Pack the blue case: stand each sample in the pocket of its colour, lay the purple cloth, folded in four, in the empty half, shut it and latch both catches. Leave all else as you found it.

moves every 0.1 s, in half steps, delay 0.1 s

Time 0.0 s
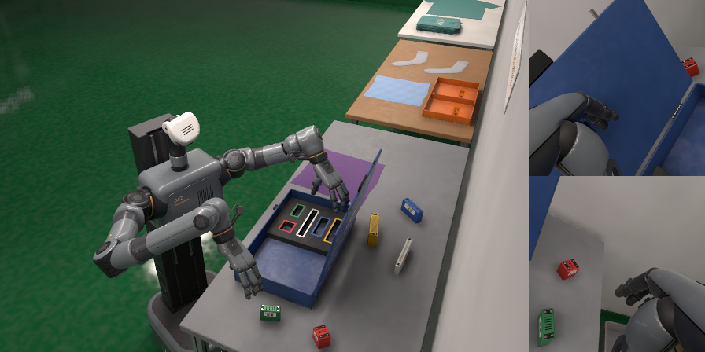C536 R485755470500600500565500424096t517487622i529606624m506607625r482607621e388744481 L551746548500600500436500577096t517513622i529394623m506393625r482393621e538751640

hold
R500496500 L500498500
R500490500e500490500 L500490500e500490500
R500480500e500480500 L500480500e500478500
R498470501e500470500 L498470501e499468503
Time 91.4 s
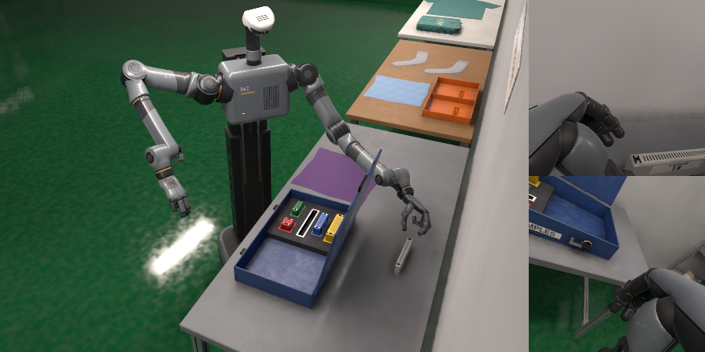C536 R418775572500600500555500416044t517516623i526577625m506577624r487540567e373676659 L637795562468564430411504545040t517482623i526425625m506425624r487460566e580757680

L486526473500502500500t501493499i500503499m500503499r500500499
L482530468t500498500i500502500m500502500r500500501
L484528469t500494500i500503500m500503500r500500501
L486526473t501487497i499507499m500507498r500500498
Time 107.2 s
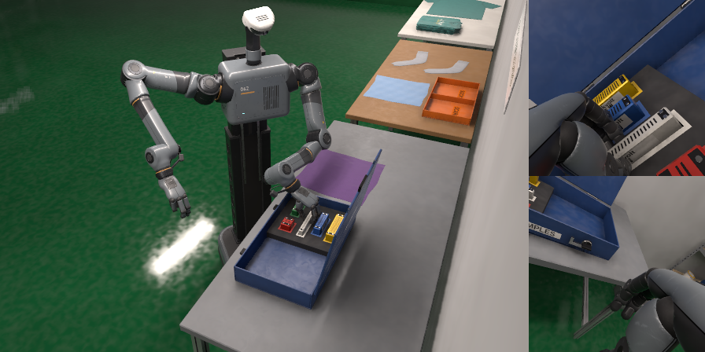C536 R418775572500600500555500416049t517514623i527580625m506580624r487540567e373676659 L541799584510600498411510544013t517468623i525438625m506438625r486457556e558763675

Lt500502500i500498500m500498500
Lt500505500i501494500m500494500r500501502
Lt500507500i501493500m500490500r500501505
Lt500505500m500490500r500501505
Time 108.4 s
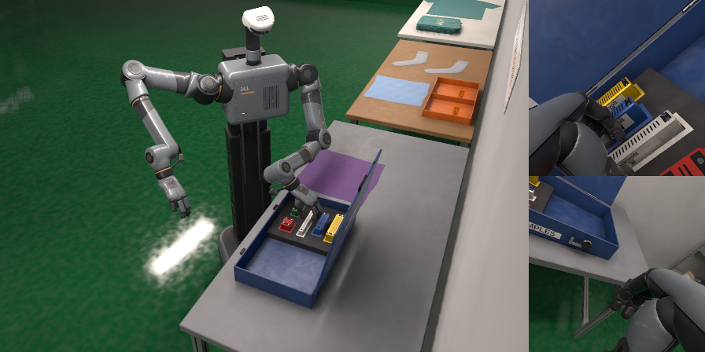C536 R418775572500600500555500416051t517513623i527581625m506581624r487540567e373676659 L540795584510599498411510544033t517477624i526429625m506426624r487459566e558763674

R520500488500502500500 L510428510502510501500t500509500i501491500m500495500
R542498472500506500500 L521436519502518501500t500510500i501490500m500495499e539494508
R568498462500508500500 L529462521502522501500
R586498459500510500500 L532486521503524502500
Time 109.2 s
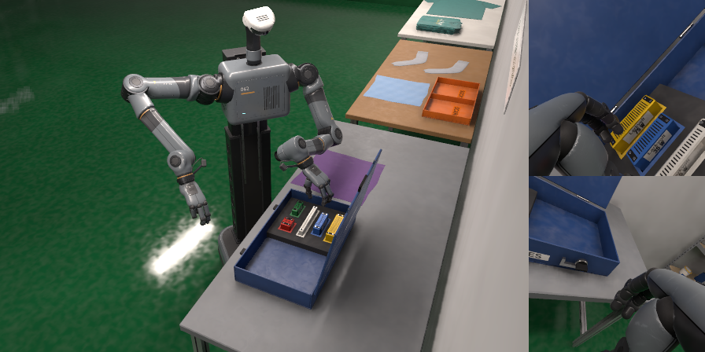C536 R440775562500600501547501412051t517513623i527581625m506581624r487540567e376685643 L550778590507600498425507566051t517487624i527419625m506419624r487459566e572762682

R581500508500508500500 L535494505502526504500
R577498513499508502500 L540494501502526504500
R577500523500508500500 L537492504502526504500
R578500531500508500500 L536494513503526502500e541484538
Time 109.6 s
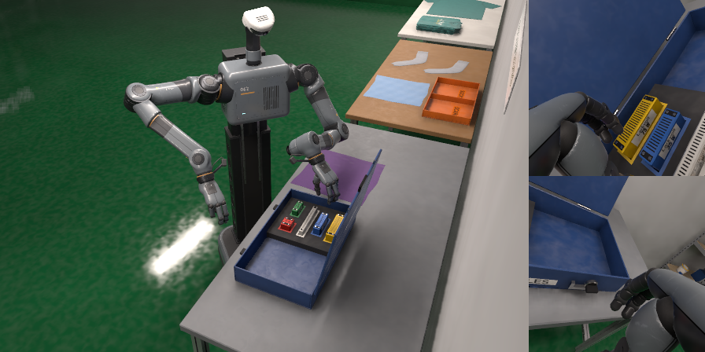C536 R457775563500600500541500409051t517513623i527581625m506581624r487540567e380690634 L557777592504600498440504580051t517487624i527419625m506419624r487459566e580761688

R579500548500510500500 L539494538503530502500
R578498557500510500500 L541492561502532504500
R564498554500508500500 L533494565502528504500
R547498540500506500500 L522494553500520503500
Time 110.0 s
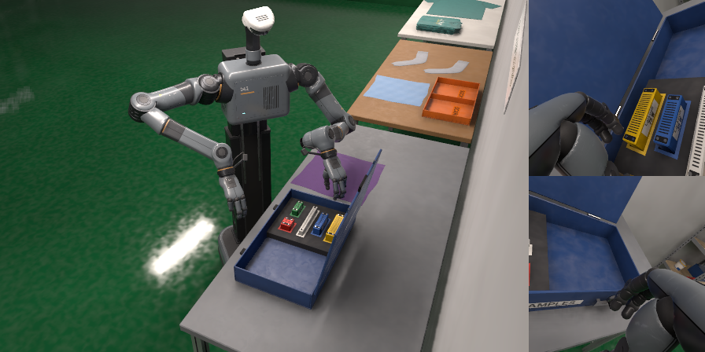C536 R474775572500600500534500406051t517513623i527581625m506581624r487540567e386696626 L566775600501600500459501591052t517487624i527419625m506419624r487459566e589758701

R524502521 L510498529502510501500
R506502505 L501500508
R498502499 L498500499
hold
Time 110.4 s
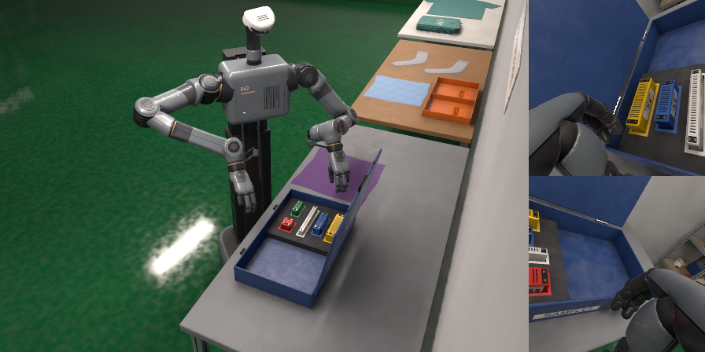C536 R481775578500600500531500405051t517513623i527581625m506581624r487540567e389699623 L569774607500600500468500595052t517487624i527419625m506419624r487459566e592756710

E498501
E482505
E455511
E430517
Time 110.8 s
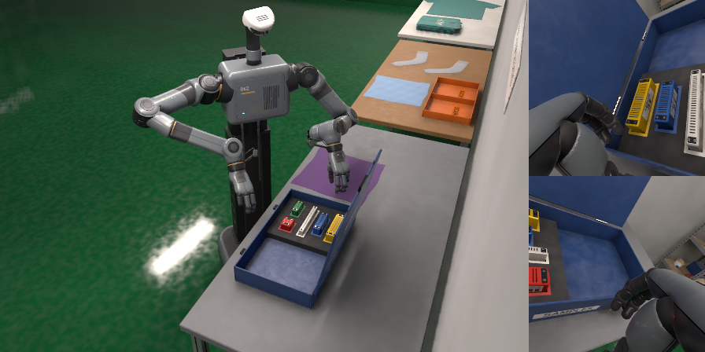C536 R481775578500600500532500405051t517513623i527581625m506581624r487540567e388699623 L568774607500600500468500595052t517487624i527419625m506419624r487459566e592756710

E422519
E439515
hold
hold
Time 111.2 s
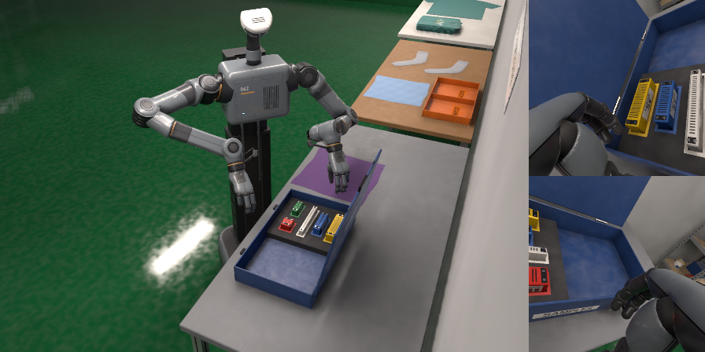C536 R481775577500600500532500405051t517513623i527581625m506581624r487540567e388699623 L568774607500600500468500595052t517487624i527419625m506419624r487459566e592756710

hold
hold
hold
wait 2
B498500504
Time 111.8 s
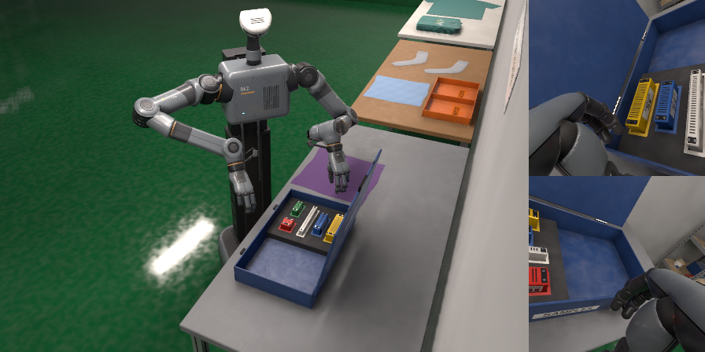C536 R481775577500600500532500405051t517513623i527581625m506581624r487540567e388699623 L568774607500600500468500595052t517487624i527419625m506419624r487459566e592756710

B492500514
B483500528
L502498507 B475499541
R502494507 B468498553
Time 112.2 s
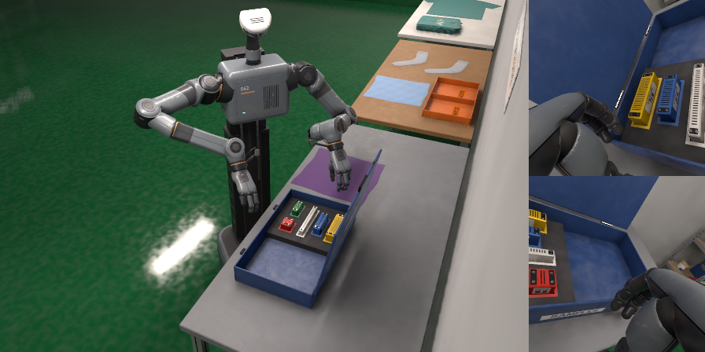C536 R485775580500600500535500406051t517513623i527581625m506581624r487540567e391699623 L571775612500600501464499593052t517487624i527419625m506419624r487459566e591756717

R504496506 B463498562
L500498504 B458497567
B455497572
B454497575
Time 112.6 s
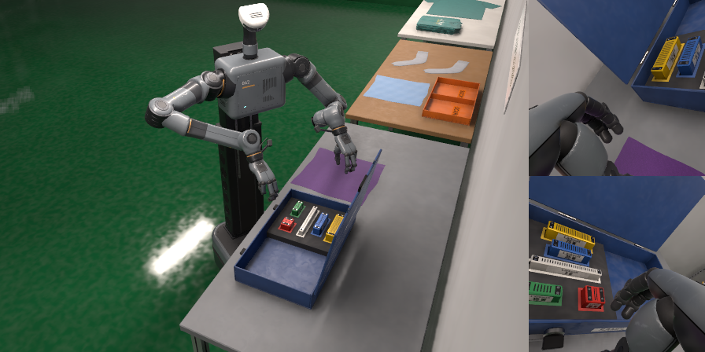C536 R503775597500600500551500414051t517513623i527581625m506581624r487540567e403699622 L582775645500600500448500585052t517487624i527419625m506419624r487459566e583756751

R498498503 B454497573
B455497571
B458497567
B464498558
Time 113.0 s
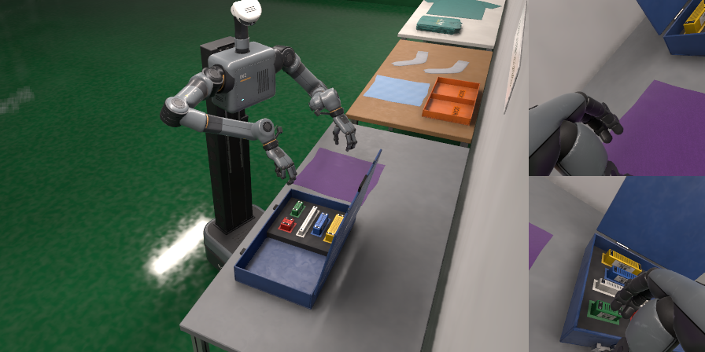C536 R520775623500600500569500428051t517513623i527581625m506581624r487540567e417699624 L586774687500600500430500572052t517487624i527419625m506419624r487459566e563756790

B470498547
R499502496 B477499535
L502502493 B484499524
R501502494 B493499510
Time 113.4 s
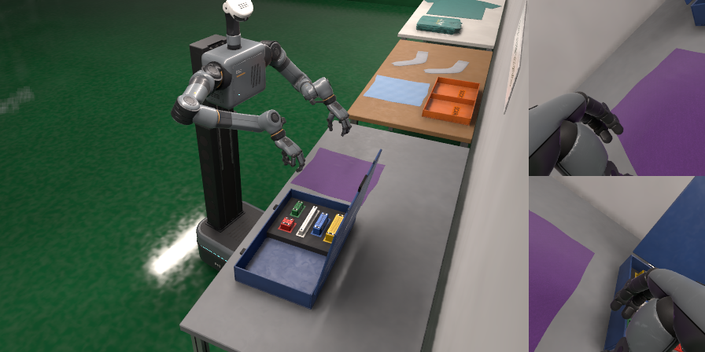C536 R528774642500600500579500439051t517513623i527581625m506581624r487540567e426699627 L583774716500600500420500560052t517487624i527419625m506419624r487459566e545756814

R499502496 L501500494
R501502494
hold
hold
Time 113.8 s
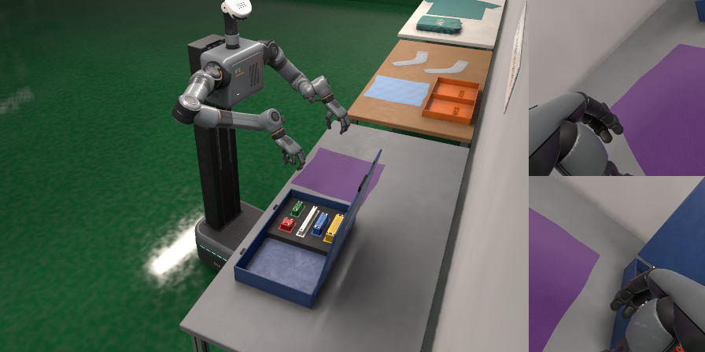C536 R528775643500600500580500440051t517513623i527581625m506581624r487540567e426699628 L583774718500600500419500559052t517487624i527419625m506419624r487459566e543756816

hold
R520512503500498500500 L509512496500498500500 B500500500
R544528499500496500500 L523528487500496500500
R569544498500494500500 L537544479500494500500
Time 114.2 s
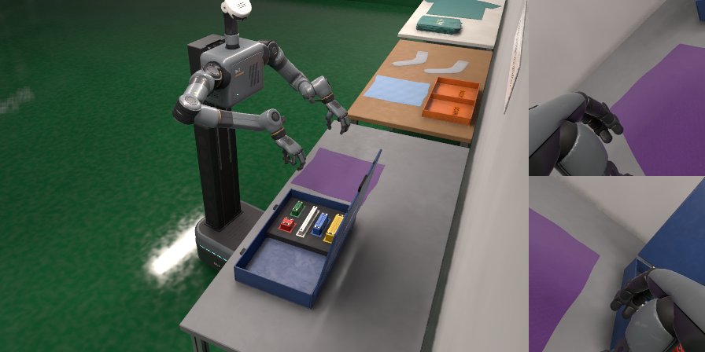C536 R529775644500600500581500441051t517513623i527581625m506581624r487540567e428700627 L583775718500600500419500559052t517487624i527419625m506419624r487459566e543756815

R583552497500494500500 L543552475500494500500
R588554501500492500500 L543556475500494500500
R587554502499492498500e584540512 L545556476499494498500
R587554502499492498500 L545554476499492498500
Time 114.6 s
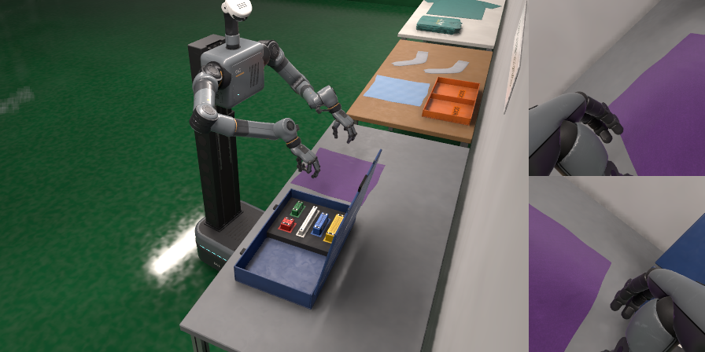C536 R543785643499600500583501444051t517513623i527581625m506581624r487540567e444710627 L591784713500600501417499555052t517487624i527419625m506419624r487459566e544758810

R586550500499492498500 L542554476497492500500
R570542500 L535544481497494500500
R550530500499496498500 L525532486499496498500
R526516501 L512516493
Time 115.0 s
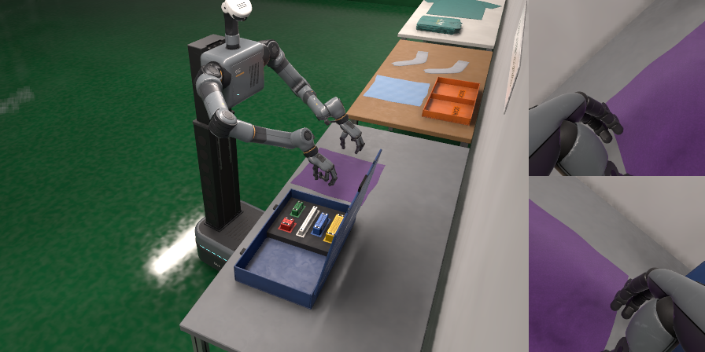C536 R563797643499600500586501449051t517513623i527581625m506581624r487540567e460717632 L601797708499600500414499550052t517487624i527419625m506419624r487459566e545759803

R507504500
R500498500500500497500
hold
hold
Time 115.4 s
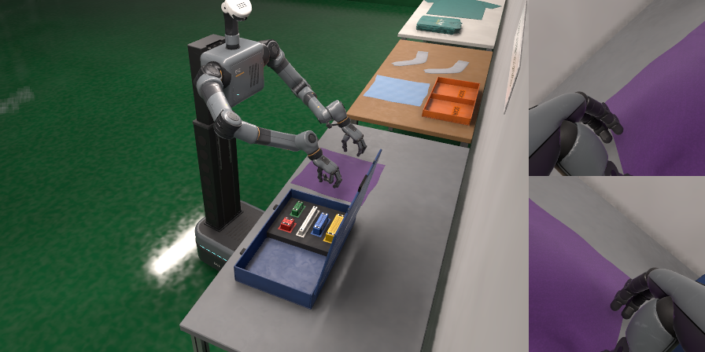C536 R567799644499600500587500450051t517513623i527581625m506581624r487540567e463719634 L603799707500600500413500550052t517487624i527419625m506419624r487459566e545759802

R500518500 L500516500
R500534500 L500532500
R497538500 L500538500
R500530500 L500530500
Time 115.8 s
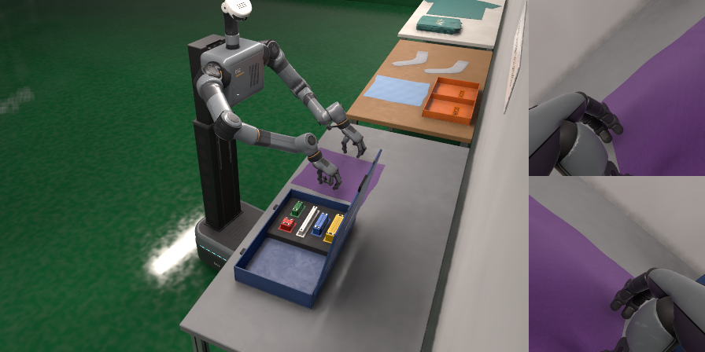C536 R567803643500600500587500450051t517513623i527581625m506581624r487540567e463722635 L603803707500600500413500550052t517487624i527419625m506419624r487459566e544760802

R500526500 L500526500
R500522500 L500522500
R500514503 L498514501
hold
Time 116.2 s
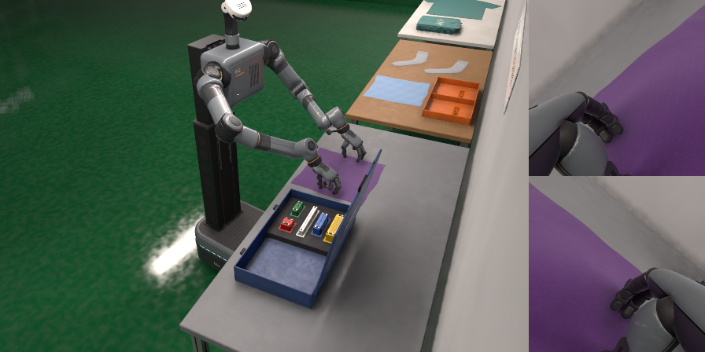C536 R567808643500600500587500450051t517513623i527581625m506581624r487540567e464725636 L603808707501600500413501550052t516488623i527419625m506419624r487459566e543761801

hold
hold
R499508498 Lt501501500
R499510498t500504501i500497500m500498501 L500510500t501496500i500503500m500502500
Rt500506501i500495500m500495501e504494499 Lt500494500i500505500m500505500
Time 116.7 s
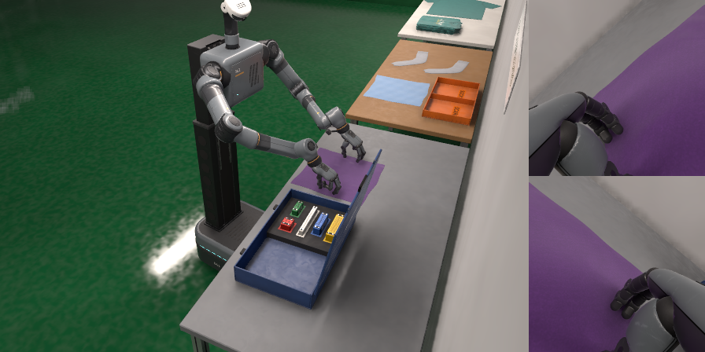C536 R567808644500600500587499450051t517513623i527581625m506581624r487540567e464725636 L603808707500600500413500550051t516487623i527419625m506419624r487459566e543761801

Rt500506500
Ri500495500m500495500 Li500505500m500504500
Rt501505500i499495500m500494500 Li500505500m500504500
Rt500504500i499495500 Lt501496500i500505500m500504500
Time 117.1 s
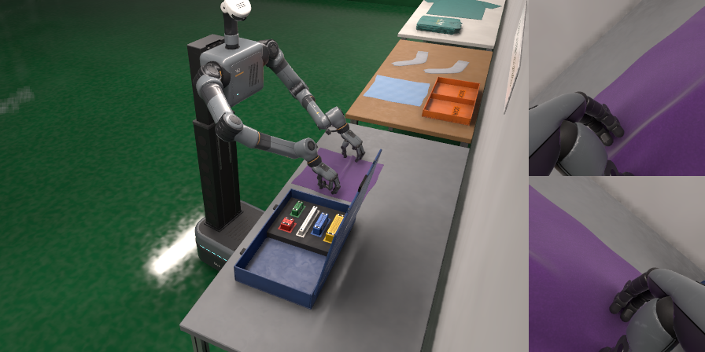C536 R567808644501600500587499450042t516517624i526575625m506576625r487540567e465724636 L602808707500600500413500550043t516484623i526424625m506424624r487459566e543761801

Ri499495500m500495500 Lt501496500i500505500m500504500
Rt500505500i499494500m500495500 Lt501495500i500505500m500504500
Rt501505500i499494500m500495500 Li500505500m500504500
Rt501506500i499494500m500495500 Lt501495500i499505500m500504500
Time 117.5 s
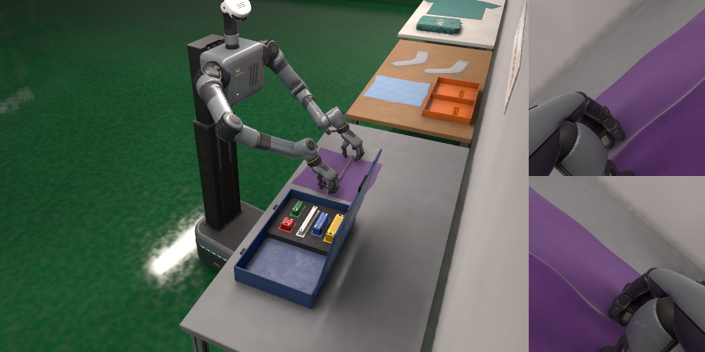C536 R567808644500600500587500450033t516518624i525568625m506569625r487540567e465724636 L602808707500600500413501550036t516482623i526430625m506430624r487459566e543761801

Rt501506500i499494500m500495500 Lt501495500i499505500m500504500
Rt501507500i499494500m500495500 Li499506500m500504500
Rt500507500i499494500m500495500 Lt500495500i499506500m500504500
Rt500508500i499494500m500495500 Lt500495500i499506500m500504500
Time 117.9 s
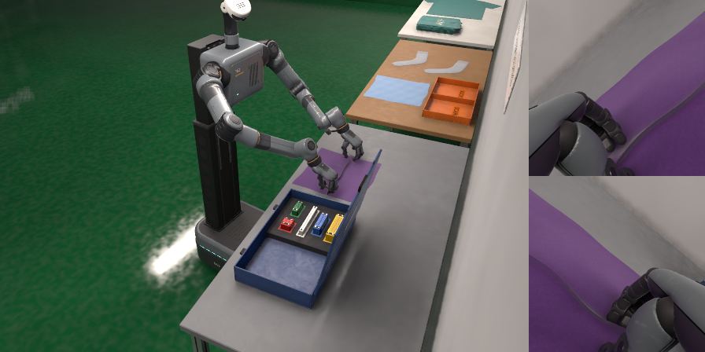C536 R567808644500600500587500450023t516522624i525561625m506563625r487540567e465724636 L602808707500600500413501550027t517479624i525436625m506435624r487459566e543761801

Rt500508500i499493500m500495500 Lt500495500i499506500m500504501
Rt501508499i499493499m500495500 Lt500494500i499506500m500504501
Rt501509499i499493499m500495500 Lt501494500i499506500m500505500
Rt501508499i499494499m500495500 Lt501494500i499507500m500506500
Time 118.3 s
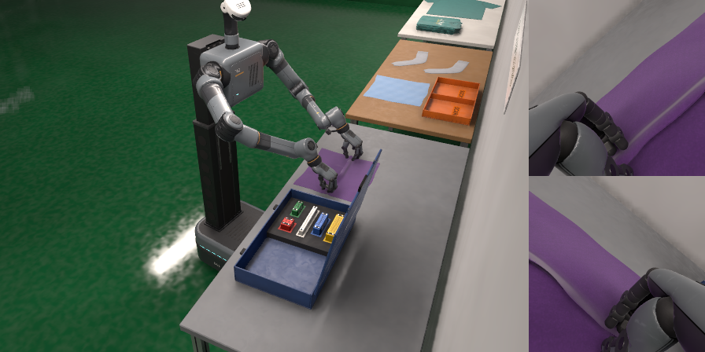C536 R567808644500600500587500450009t516529624i524553625m506557625r487540567e465724636 L602808707501600499413501550017t516474624i524443625m506439625r487459566e543761801

Rt500506500i500495499m500495500 Lt501494500i499507500m500506500
Rt500506500m500495500 Lt500494500i499507499m500505500
Rt500501499m500494499 Lt500494500m500506500
R500512497t501510497i500496499m500496498 Lt500493500m500506500
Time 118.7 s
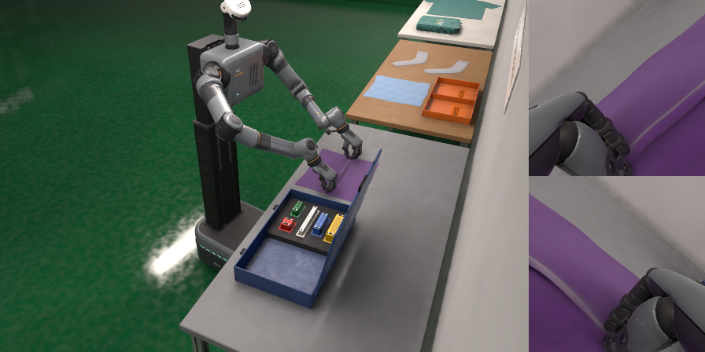C536 R567808644501600500587499451001t516533625i524550625m506552625r487540567e465724636 L602808707501600499413501550005t517469624i524450625m506446625r487459566e543761801

Rt503525491i499488495m500490494r500500497 Lt500493500m500506500
Rt505537483i499482491m500485490 Lt500492499m500504499
Rt506540480i498481490m500485490r500500497 Lt501489497i500502499m500505497
Rr500500497 Lt503475490i499509496m500512493r500500498
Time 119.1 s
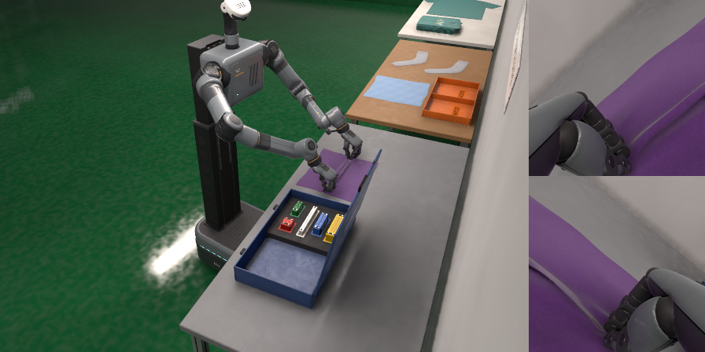C536 R567808644501600500587499450000t516535624i524548624m506547623r487540565e465724636 L602808707501600499413501550000t516467625i523453624m506450626r487459566e543761801

Rr500500497 Lt505463482i499515492m500518489r500500497
Rr500500497 Lt506460479i499516491m500520487
Rm500485491r500500497 Lm500519488r500500497
Ri498480490 Lt507462480r500500497
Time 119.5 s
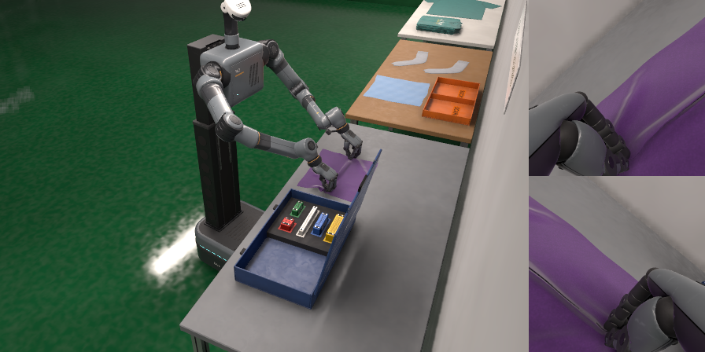C536 R567808644501600500587499451000t516537623i524549624m506548623r487540561e465724636 L603808707501600499413501550000t515463624i523456623m506452625r487459564e543761801

Rr500501497
Lr500500497
hold
Rr500501499 Lr500499497
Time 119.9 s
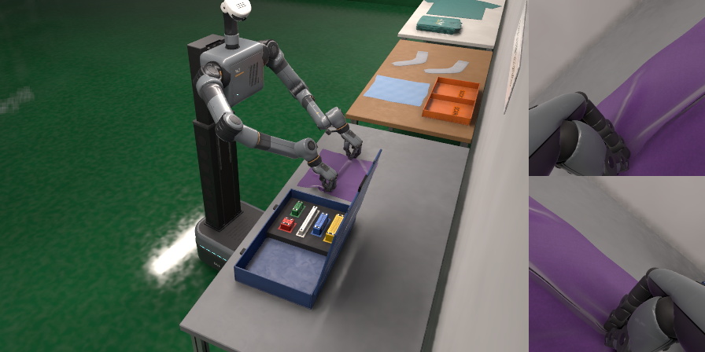C536 R567808644501600500587499451000t516537623i524549624m506548623r487541558e465724636 L603808707501600499413501550000t515463624i523456623m506452625r487459560e543761801

hold
Rr500501499 Lr500499498
Lr500499498
R499510498 L501508502
R499496498 L500494500
R500476500i498479489 L502476499
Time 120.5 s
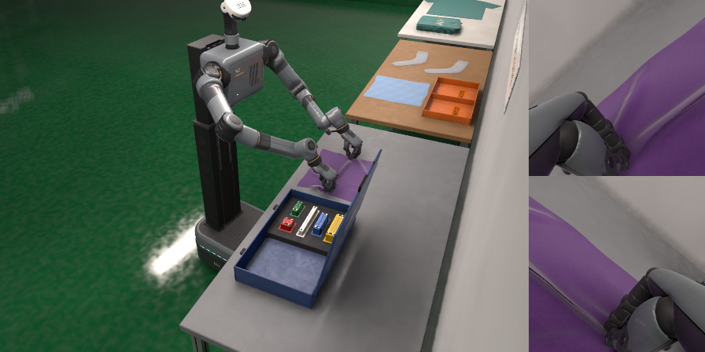C536 R567808644501600500587499450000t516537623i524549624m506548623r486543556e465724636 L603808707501600500413501550000t515463624i523456623m506452625r486458556e543761801

R504458499 L504458495e516488501
R509446498 L505446494
R515436494 L514438492
R523432487 L522432486
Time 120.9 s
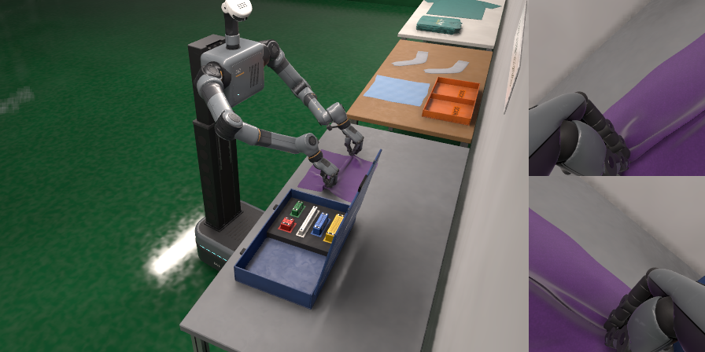C536 R568800643500600500587500450000t516537623i524549624m506548623r486543556e464720634 L603800706501600500413501550000t515463623i523456623m506452625r486458556e546759801

R528428484 L530428483
R530428483 L530428483i499516491
R528428484e517458500 L528428484
R526430485 L525432483
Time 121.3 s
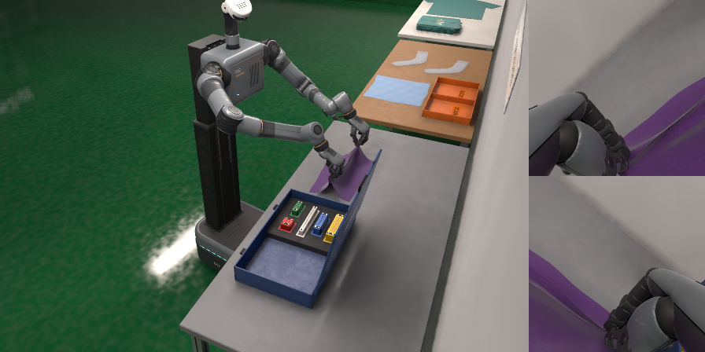C536 R574785640500600500587500450000t516537623i524549624m506548623r486543556e466712633 L609785703500600500413500550000t516462623i523455623m506452625r486457556e552755796

R523440487 L523440487
R517456490498500501500 L517454490
R511476494 L511474494
hold
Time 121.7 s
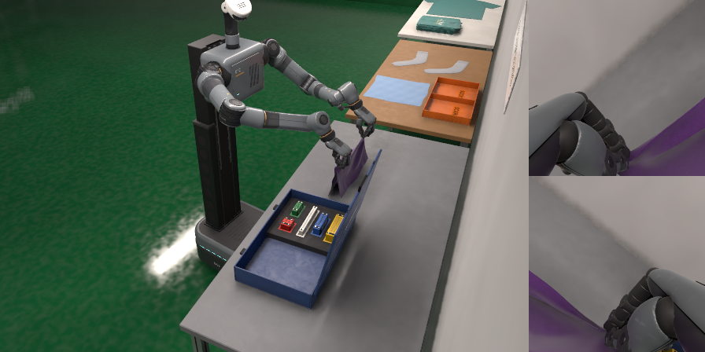C536 R578772637500600500587500450000t516537623i524549624m506548623r486543556e469705634 L614772700500600500413500550000t516462623i523455623m506452624r486457556e557750791

hold
hold
hold
hold
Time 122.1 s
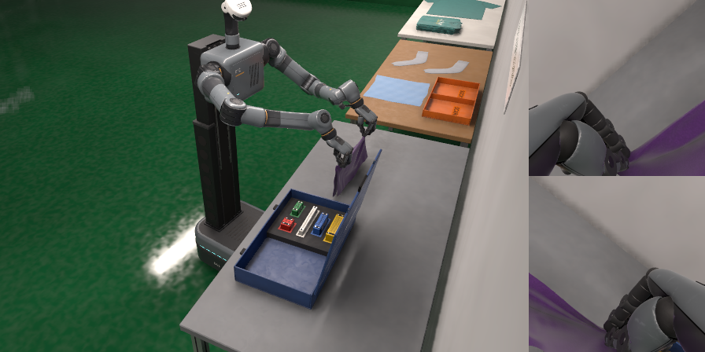C536 R579771637500600500587500450000t516537623i524549624m506548623r486543556e469705634 L614771700500600500413500550000t516462623i523455623m506453624r486457556e557750791

R496502501 L496500501
R478504511499500498500 L478504511499500498500
R458508524499500496500 L458510524498500497500e483516540
R437514536498500494500 L438516537496500495500
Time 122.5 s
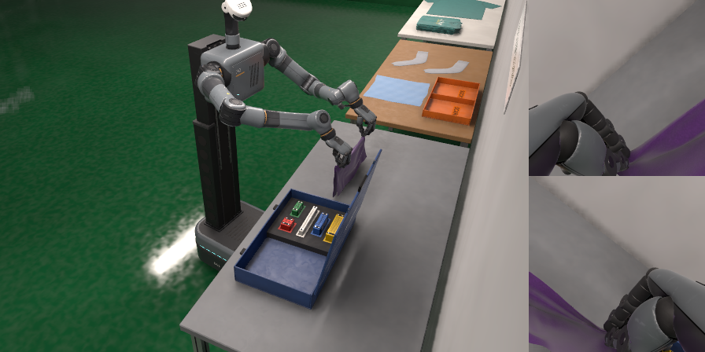C536 R577772638500600499587499450000t516537623i524549624m506548623r486543556e468705633 L613772700501600499413501550000t516462623i523455623m506453624r486457556e556751792

R423520544495500494500e441510482 L425520544497500492500
R421528545495500494500e441510485 L422528546497500492500
R427536543497500492500e447518490 L427536543496500495500
R439542536498500494500 L439540536496500495500
